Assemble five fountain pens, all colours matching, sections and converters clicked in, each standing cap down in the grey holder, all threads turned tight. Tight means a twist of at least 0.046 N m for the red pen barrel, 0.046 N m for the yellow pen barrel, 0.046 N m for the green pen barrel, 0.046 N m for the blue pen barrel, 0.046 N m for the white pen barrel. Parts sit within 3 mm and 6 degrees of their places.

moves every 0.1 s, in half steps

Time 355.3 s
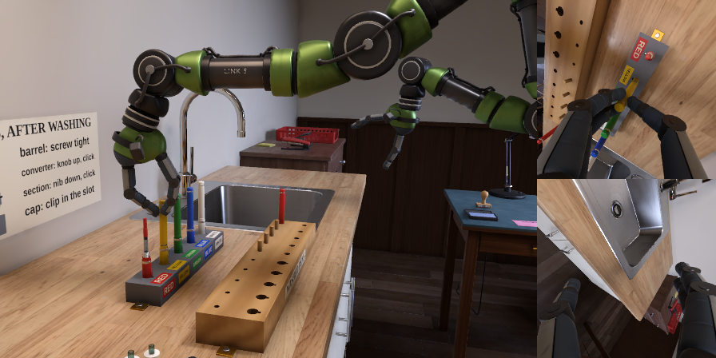C512 R578542585444570545446428544126t500425646i512574647m488574647e666517519 L453557454526596502404527493001t500509645i512491646m488490646e540486441

L503498499
hold
hold
hold
L503496499500498500500t500497499i500503499m500503499
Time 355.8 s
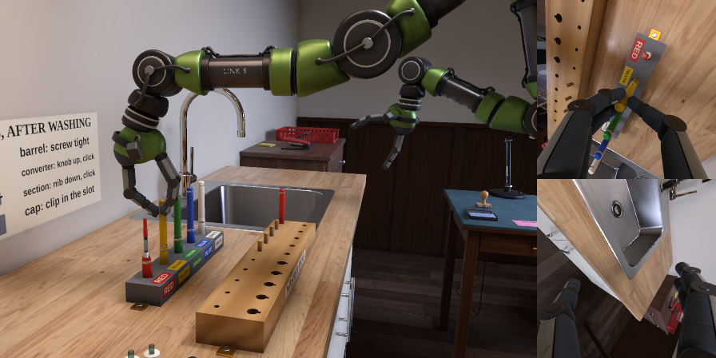C512 R578542585444570545446428544126t500425646i512574647m488574647e666517519 L453557454527596501404527496002t500509645i512491646m488490646e540485441

L503496499500496500500t500501500i500501500m500501500
L503496499500492500500t500502500i500498500m500498500
L504496498500486500500t500503500i500497500m500497500
L504498498500462500500t500503500i500496500m500496500
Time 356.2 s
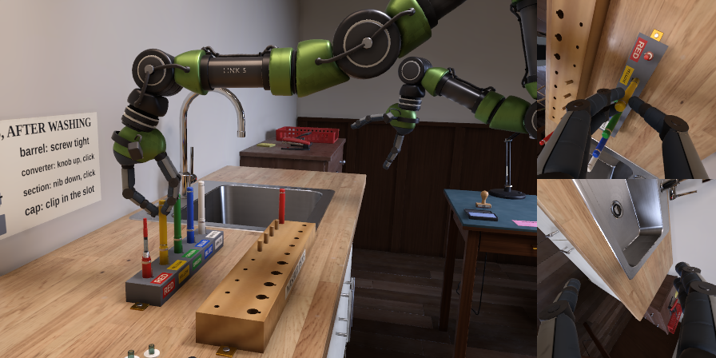C512 R578542585444570545446428544126t500425646i512574647m488574647e666517519 L453556454527596502404527491007t500512645i512489647m488487646e540485441

L505498496500434500500t500508500i500491500m500492500
L506498494500398500500i500491500m500491500
L507496493500372500500t500506500i500491500m500491500
L509496494499354502500m500493500
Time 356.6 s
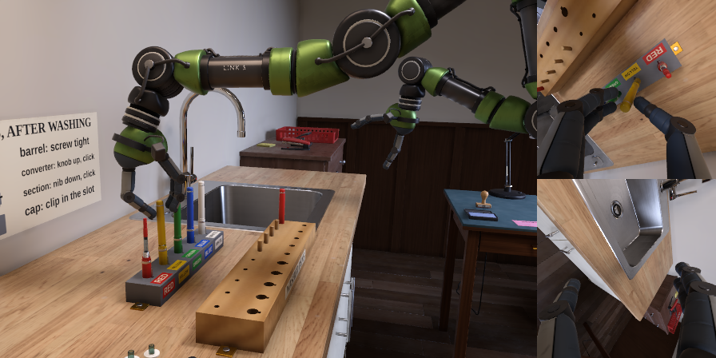C512 R578542585444570545446428544126t500425646i512574647m488574647e666517519 L454556453522596517424528441023t500519645i512479647m488478646e540485441

L509498494499346502500i500499500m500501500
L510498495499344502500i500502500
L510498495498342499500m500504500
L511498497498342499500
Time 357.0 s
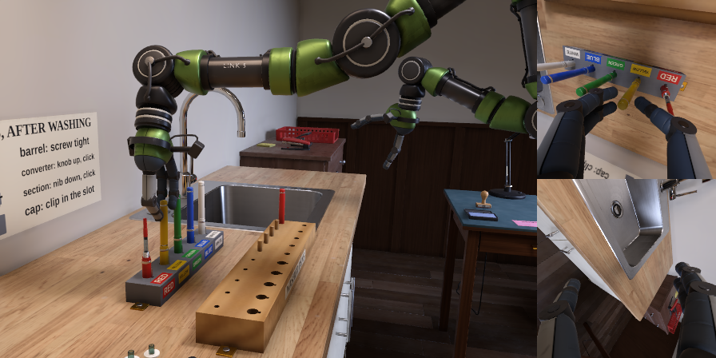C512 R578542585444570545446428544126t500425646i512574647m488574647e666517519 L455556453501596528497528404023t500520645i512480647m488480646e540485441

L510498499498344499500
L511498502500344500500
L510498504500344500500
L508498505501344498500
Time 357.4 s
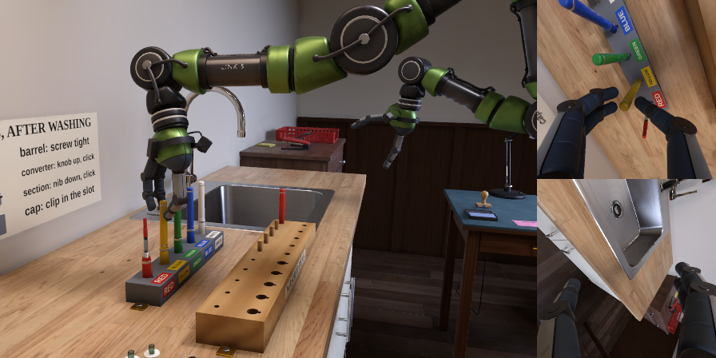C512 R578542585444570545446428544126t500425646i512574647m488574647e666517519 L455556454479596518572528437022t500520645i512481647m488480646e539484441

L508498505499344497500
L506496506500344496500
L505496508501344491500
L501496506504344486500
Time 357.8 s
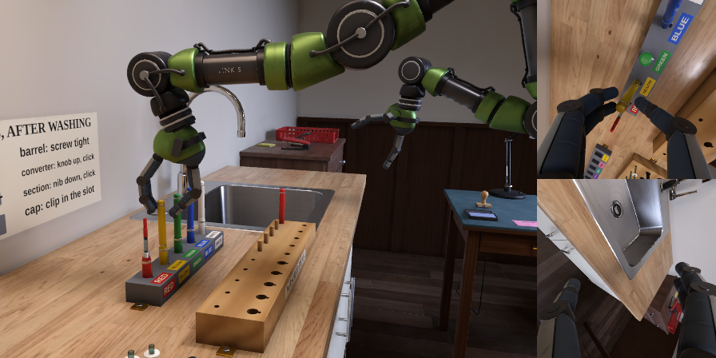C512 R578542585444570545446428544126t500425646i512574647m488574647e666517519 L455556455475597497596525515022t500520645i512481647m488480646e537482441

L500496504507344481500
L499496502512342481500
L499496502514342485500
L499498502510342495500
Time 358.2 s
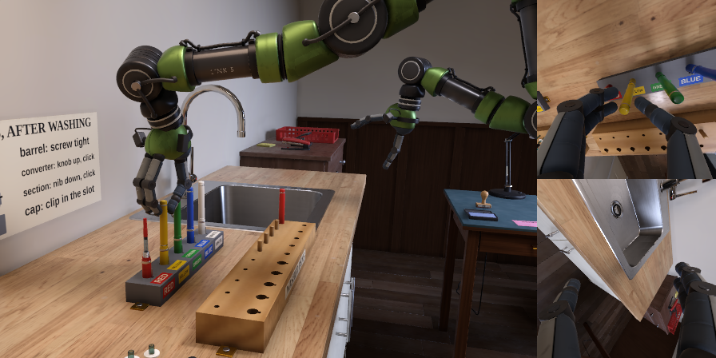C512 R578542586444570545446428544126t500425646i512574647m488574647e666517519 L455556455492599487550515585022t500520645i512481647m488481646e534477438

L499498502503344499500
L499498502490344501500
L498498503483344497500
L496498502483344494500
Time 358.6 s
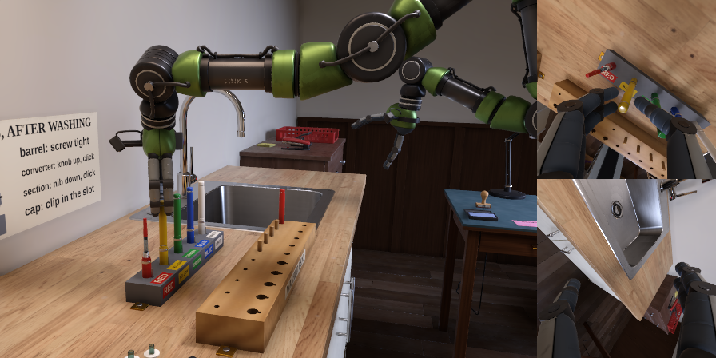C512 R578542585444570545446428544126t500425646i512574647m488574647e666517519 L454556454508598481466521592022t500520645i512481647m488481646e541487438

L494500501485348493500
L496498500492364495500
L497498498495386497500
L499498497497426501500
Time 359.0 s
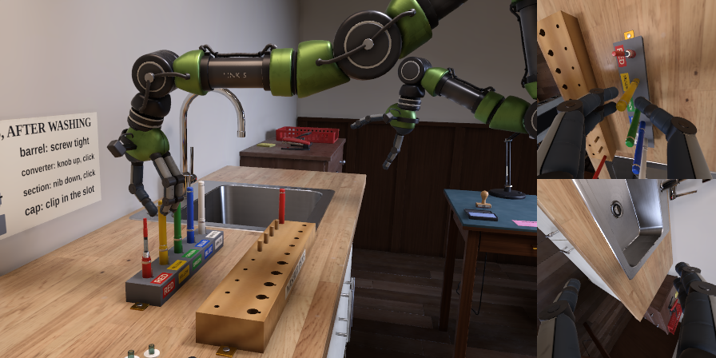C512 R578542586444570545446428544126t500425646i512574647m488574647e666517519 L453556454524596488414527544022t500520645i512481647m488481646e540486440

L501498498499462502500
hold
hold
L503498502
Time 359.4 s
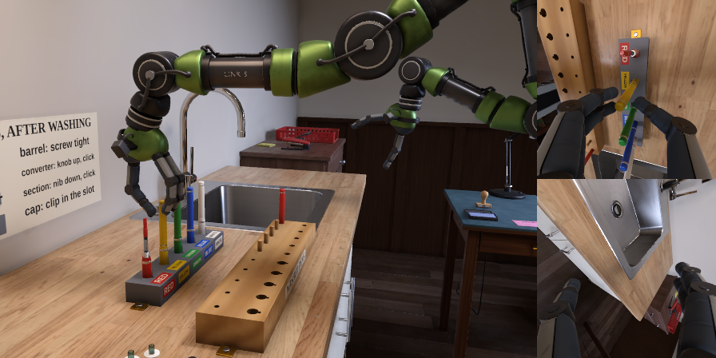C512 R578542585444570545446428544126t500425646i512574647m488574647e666517519 L453556454525596490410527534022t500520645i512481647m488481646e540486441

hold
hold
hold
hold
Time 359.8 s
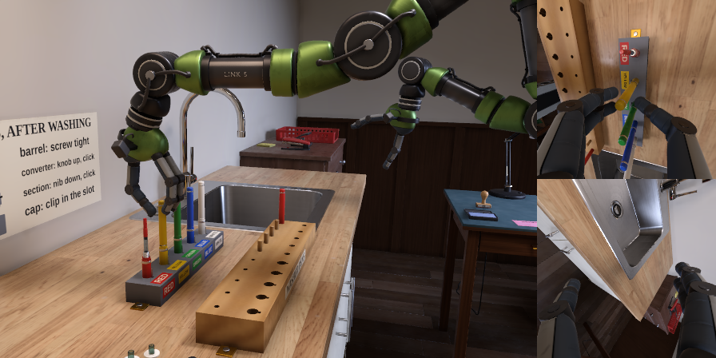C512 R578542586444570545446428544126t500425646i512574647m488574647e666517519 L453556455525596490410527535022t500520645i512481647m488481646e540486441

hold
L503498499500498500500t500495500i500505500m500504500
hold
L503498499500496500500i500505500m500504500
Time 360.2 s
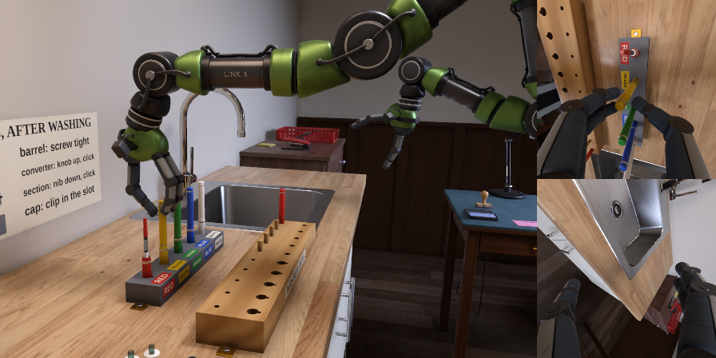C512 R578542585444570545446428544126t500425646i512574647m488574647e666517519 L453556455525596490410527534015t500516645i512484647m488483646e540486441

Lt500495500i500505500m500504500
Lt500495500i500505500m500504500
L503498499500502500500i500505500m500504500
L504498500500526500500t500495500i500505500m500505500
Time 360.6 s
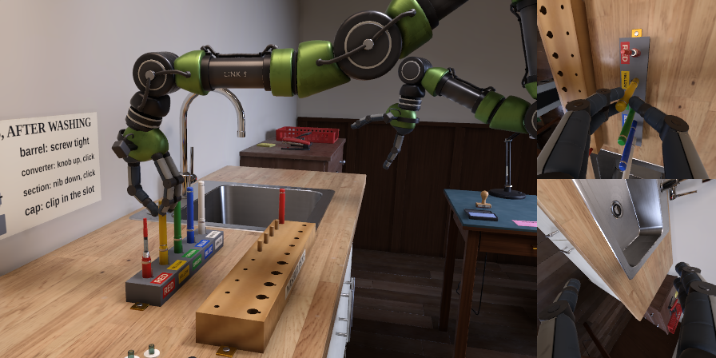C512 R578542585444570545446428544126t500425646i512574647m488574647e666517519 L453556455525596490410527534006t500512645i512489647m488487646e540486441

L506498501500556500500t500500501i500506500m500505500
L508498503503594502500t500501500i500506500m500499500
L510498504506620506500t500497498i500503498m500502499
L510500504514638508500t500491496i500504497m500504498
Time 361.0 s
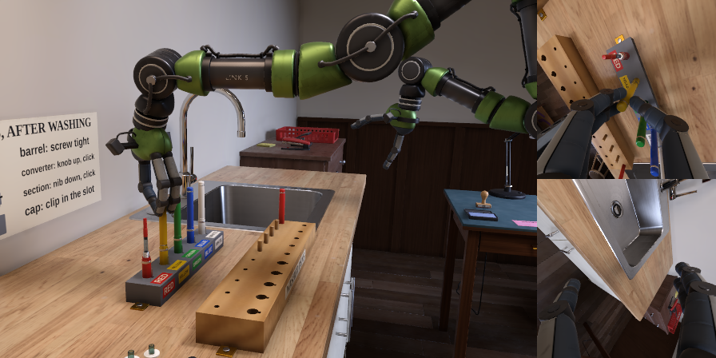C512 R578542586444570545446428544126t500425646i512574647m488574647e666517519 L454556455516597481438525574005t500512646i512492647m488489646e541487440

L511500502518644509500t500487494i500507496m500508497
L507498500522648507500t500487494i500509496m500509496
L508498498520648503500t500489495
L506498499512648500500
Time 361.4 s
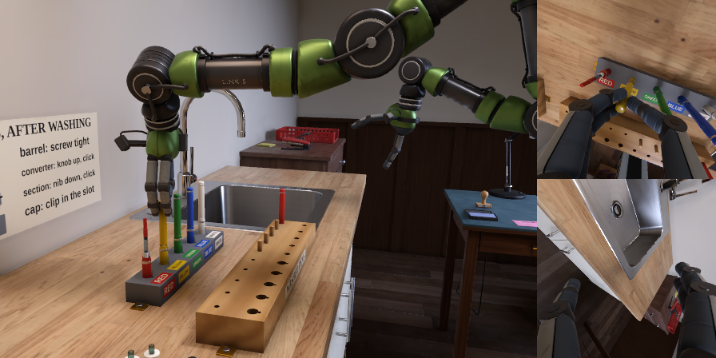C512 R578542585444570545446428544126t500425646i512574647m488574647e666517519 L455557455498599485513515598001t500509644i512492646m488490646e540486437

L507498500502646501500m500508497
L510498499494646506500
L512500500488648511500
L512500496488648516500
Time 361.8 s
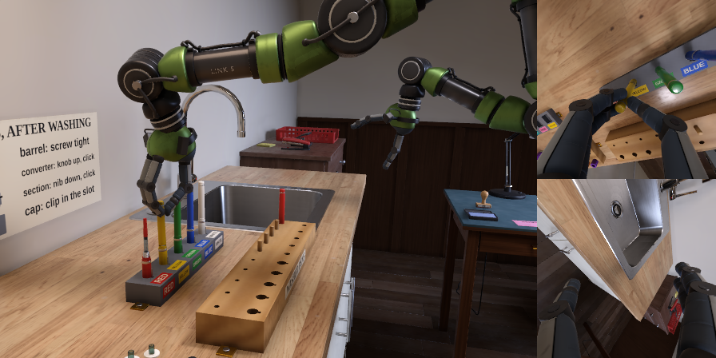C512 R578542586444570545446428544126t500425646i512574647m488574647e666517519 L455557455483598489580520557000t500509644i512492646m488490646e534477439

L510500495492648516500
L510498492495646511500
L505498492499646506500
L501498491498648503500
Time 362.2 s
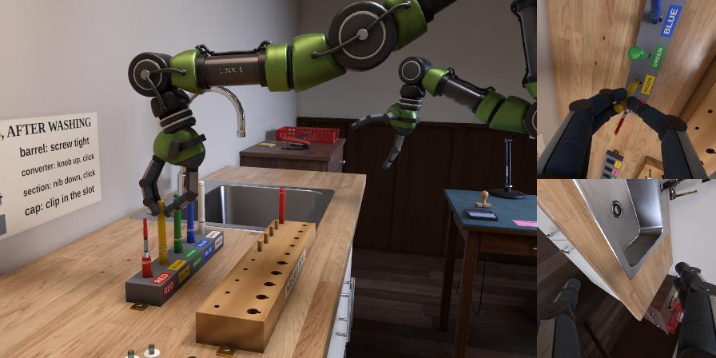C512 R578542585444570545446428544126t500425646i512574647m488574647e666517519 L456557454474596506594527480000t500508644i512492646m488489646e538483441

L498498492499648502500
L497498493500648500500
L499498494498648499500
L498498496498648499500
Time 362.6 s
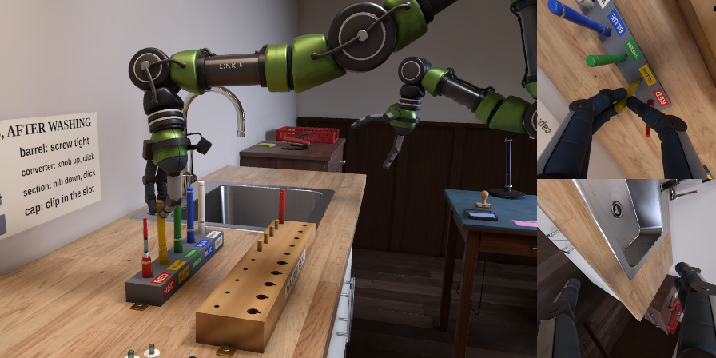C512 R578542586444570545446428544126t500425646i512574647m488574647e666517519 L455557453487596524548527417000t500508644i512492646m488489646e538483441

L497498498497648501500
L496498500499648502500
L496498500499648502500
L496498502500648500500
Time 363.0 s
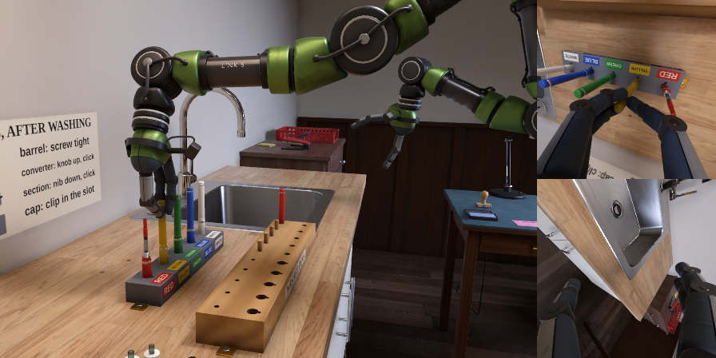C512 R578542585444570545446428544126t500425646i512574647m488574647e666517519 L454557453509596526471527408000t500508644i512493646m488489646e539484441

L498498503499648502500
L497498505499646502500
L499498506499644502500
L499496506499628502500
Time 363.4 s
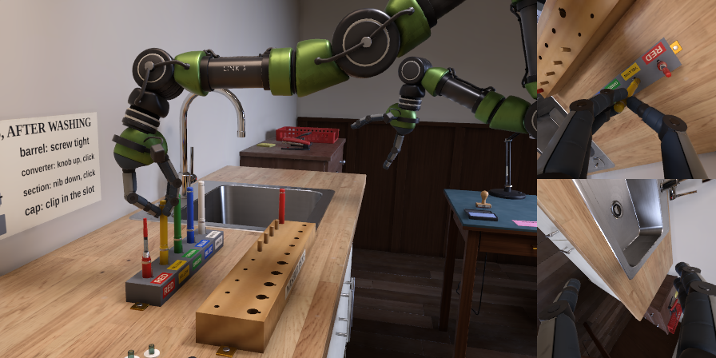C512 R578542585444570545446428544126t500425646i512574647m488574647e666517519 L454557454525596511413528459000t500508644i512493646m488489646e540485441

L500498504499606502500
L501498503501568503500
L502498501502536501500
hold
